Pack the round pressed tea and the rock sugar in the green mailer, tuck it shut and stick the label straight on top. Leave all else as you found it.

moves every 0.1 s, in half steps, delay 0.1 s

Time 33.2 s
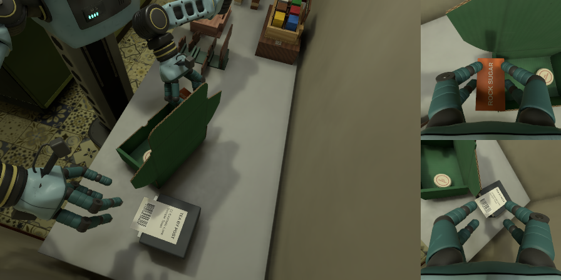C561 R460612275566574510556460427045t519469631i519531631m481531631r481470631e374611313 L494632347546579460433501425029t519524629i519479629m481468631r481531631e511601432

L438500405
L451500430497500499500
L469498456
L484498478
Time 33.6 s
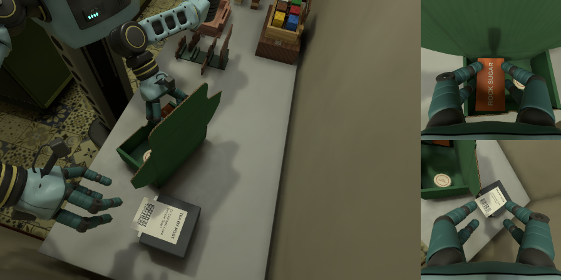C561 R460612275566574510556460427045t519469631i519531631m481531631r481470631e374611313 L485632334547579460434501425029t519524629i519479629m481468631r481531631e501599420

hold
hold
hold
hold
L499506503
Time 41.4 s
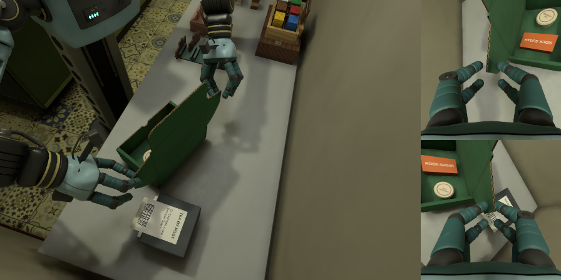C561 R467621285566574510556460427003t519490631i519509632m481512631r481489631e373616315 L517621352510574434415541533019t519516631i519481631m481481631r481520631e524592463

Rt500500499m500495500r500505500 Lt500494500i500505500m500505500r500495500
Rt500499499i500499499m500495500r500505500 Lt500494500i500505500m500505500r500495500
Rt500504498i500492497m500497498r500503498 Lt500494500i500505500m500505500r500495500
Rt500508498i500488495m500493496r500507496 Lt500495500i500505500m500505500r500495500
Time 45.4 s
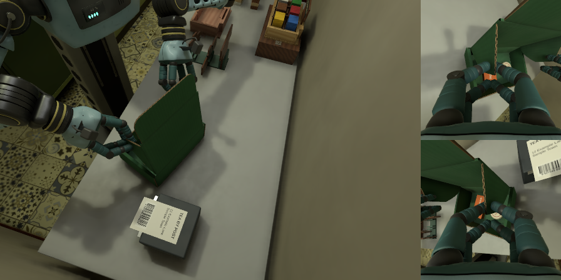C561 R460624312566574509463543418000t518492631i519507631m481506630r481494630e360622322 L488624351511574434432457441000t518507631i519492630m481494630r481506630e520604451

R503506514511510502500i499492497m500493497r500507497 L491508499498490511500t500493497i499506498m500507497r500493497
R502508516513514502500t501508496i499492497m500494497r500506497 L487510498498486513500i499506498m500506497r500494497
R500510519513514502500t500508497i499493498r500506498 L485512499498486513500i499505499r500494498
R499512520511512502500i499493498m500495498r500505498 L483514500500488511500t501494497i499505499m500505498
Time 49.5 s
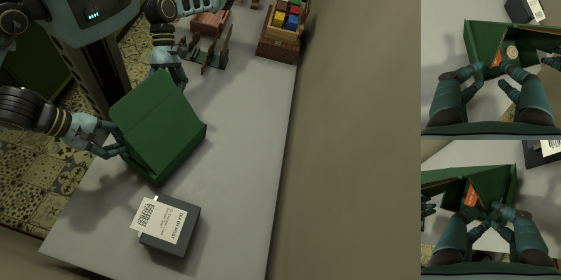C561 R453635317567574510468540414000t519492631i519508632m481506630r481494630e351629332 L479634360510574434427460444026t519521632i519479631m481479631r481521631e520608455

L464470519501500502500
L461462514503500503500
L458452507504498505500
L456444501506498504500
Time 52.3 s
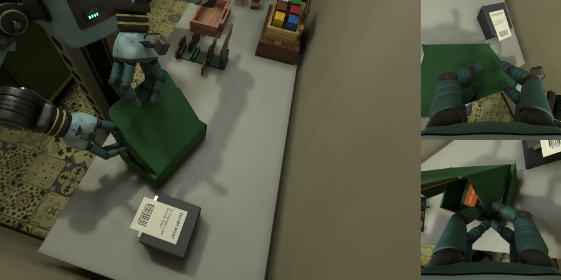C561 R453636317567574510468540414001t519491631i519508632m481506630r481493630e351629332 L470603329502583444437458435026t519521632i519479631m481479631r481521631e503588421

Rt500506497i500494498m500495498r500505498
Rt500499500i500499500m500499500r500499500
Rt500498500i500502500m500502500r500498500
Rt500496500i500504500m500504500r500496500
Rt500491499i500512499m500510500r500490500
Rt500479499i500525498m500522500r500478500
Rt500471500i500535498m500532501r500468501
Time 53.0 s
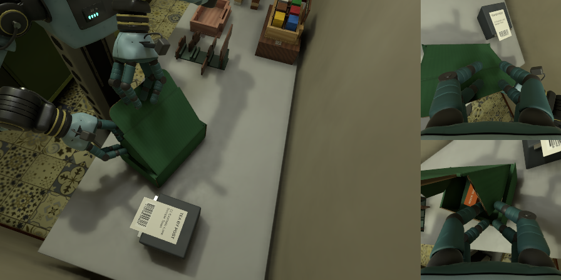C561 R453636317566574510468540414024t519480631i519520631m481516631r481483631e351629332 L470603329502583444437458435026t519521632i519479631m481479631r481521631e503588421

Rt500466500i500536499m500538500r500462500
Rt500475500i500525500m500529500
Rr500483499
Ri500505500 Lm500500501
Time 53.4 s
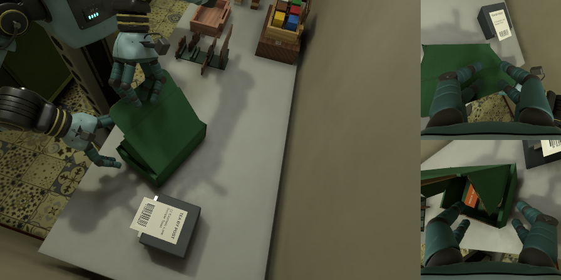C561 R453636317566574510468540414091t519446631i519554631m481552632r481448631e351629332 L470603329502583444437458435026t519521632i519479631m481479631r481521631e503588421

hold
R499498503
hold
R495496508
R488492515 L499500504m500499500
R480488522
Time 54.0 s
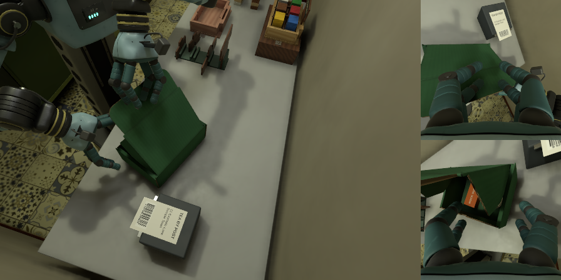C561 R453635317566574510468540414094t519445631i519555631m481555631r481445631e351629333 L470603329502583444437458435026t519521632i519479631m481479632r481521631e503588421

R475484526 L498500505
R472482527 L498500505
R468480522 L498502505
R461478510 L498502505m500499499
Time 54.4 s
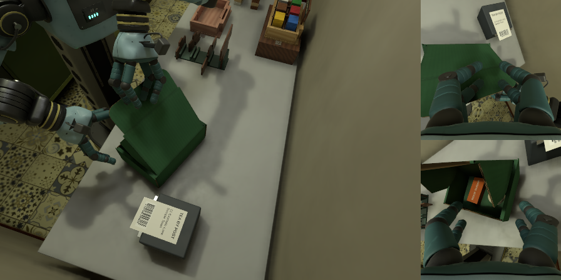C561 R449633321567574510468540414094t519445631i519555631m481555631r481445631e348630336 L469603329502583444437458435026t519521632i519479631m481479631r481521631e503588421

R455478493 L496502506
R446476473 L493506509499502498500m500498500
R439474456 L485510512501504496500
R442474446 L480516516499506492500
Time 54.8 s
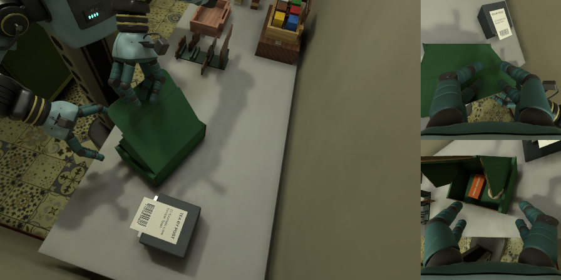C561 R441630319567574510468540414094t519445631i519555631m481555631r481445631e346632339 L469604330502583444436458436026t519521632i519479631m481480630r481521631e503589421

R451474446 L475522518498508490500
R468478452 L471526521500510489500m500498501
R488480462498496501500 L471530521500512489500
R507482472497490499500 L471532521500512487500m500498501
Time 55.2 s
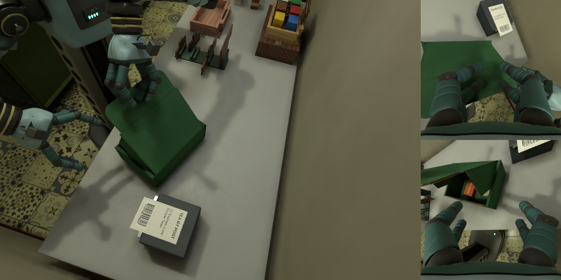C561 R434626310567574510469540414094t519445631i519555631m481555631r481445631e346630338 L465608332504582443431461439026t519521632i519479631m481479631r481521631e504590422

R520484480497484497500 L471536521500514487500
R531486487496478495500 L471540521499514485500
R539488490496472495500 L471542521499514485500
R545488494495468493500 L471544521499514485500
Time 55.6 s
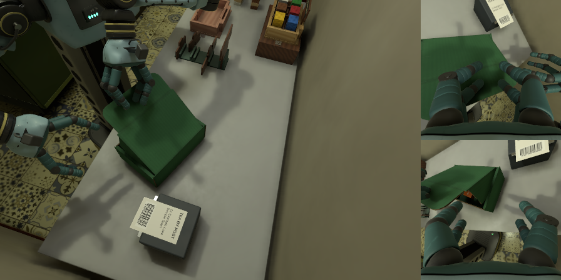C561 R438624307566573516478539411094t519445631i519555631m481555631r481445631e348626332 L460613335506582443424467444026t519521632i519479631m481479631r481521631e504592422

R550490497495468493500 L471544519501514485500
R558492502495466491500e533466456 L473546518500516483500
R569496507495466491500e541466455 L476548517500516483500e494518496
R583500517495464491500e555468452 L478550516502518482500
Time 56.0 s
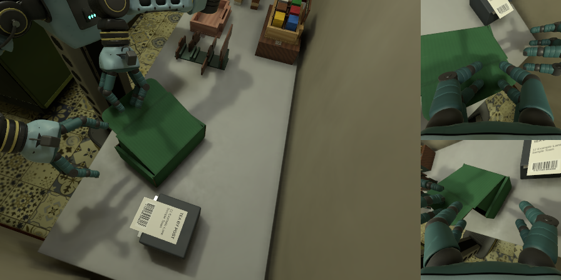C561 R446622306565571526496538408094t519445631i519555631m481555631r481445631e353620324 L456621337509581442417474451026t519521632i519479631m481478631r481521631e504594422

R599504526495462491500e579482454 L480554516501518480500
R613510536494460489500e605504460 L481554513501518480500
R624514542494458489500e626520471 L483552512501518480500
R625518551494458489500e632526482 L484544510503516484500
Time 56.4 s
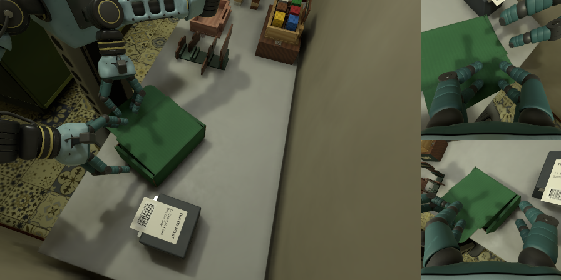C561 R461624310561569538517536408094t519445631i519555631m481555631r481445631e368619318 L453629339512580442410484459026t519521632i519479631m481479631r481521631e503596422

R617518553493462492500e627522492 L488534509502512487500
R605524555493466492500 L492522507501508491500
R590530555495472493500 L496512506
R577538555495476493500
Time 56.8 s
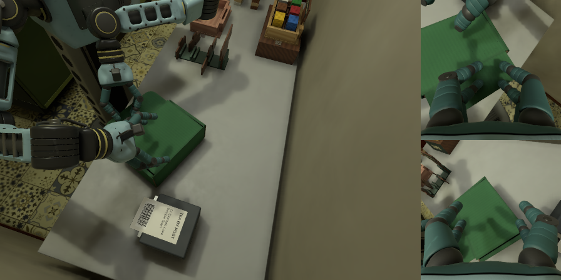C561 R479627317555568549537532413094t519445631i519555631m481555631r481445631e386622317 L451635340514580442407491465026t519521632i519479631m481478631r481521631e502597421

R567544556495478493500
R556546554496480495500 L499500503m500500499
R546542549496484495500
R534534541499488496500
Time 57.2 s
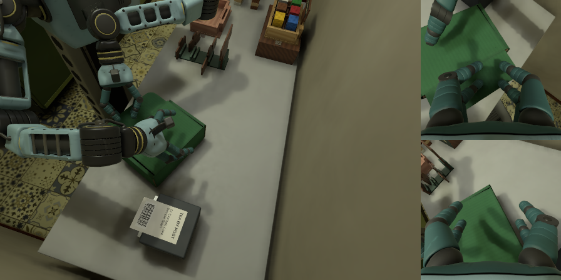C561 R490634326551567554549529418094t519445631i519555631m481555631r481445631e395625319 L451635340514580442407491465026t519521632i519479631m481478631r481521631e502597421

R523522528
R512512517499496498500 Lm500501501
hold
hold
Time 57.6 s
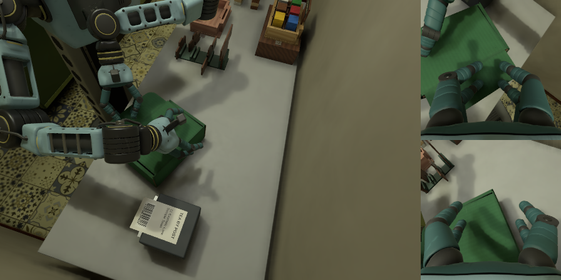C561 R494638330549567556553528420094t519445631i519555631m481555631r481445631e397626321 L451635340514580442407491465026t519521632i519479631m481478631r481521631e502597421

hold
hold
R495504504500502500500
R491510505500504500500
R488516507501506502500 L497498503
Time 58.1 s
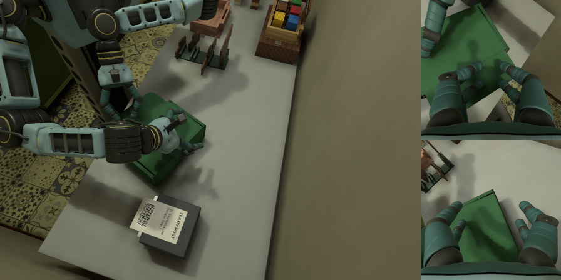C561 R493639330550567555552528419094t519445631i519555631m481555631r481445631e396627321 L451635340514580442407491465026t519521632i519479631m481479631r481521631e502597421

R488516507501508502500 L496496506
R489512506 L489492510
L481490518500502500500m500501499
L473492525501506497500m500500499
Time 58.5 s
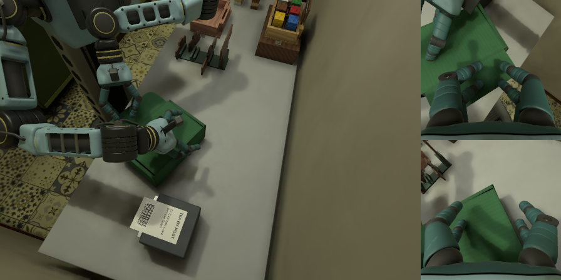C561 R492641331551567554549529418094t519445631i519555631m481555631r481445631e394628321 L450634341514580442407491465026t519521632i519479631m481479631r481521631e502596421

L467496531502512493500
Rr500499500 L462504535502520489500m500499500
L459510538503524484500
L467520531502520487500
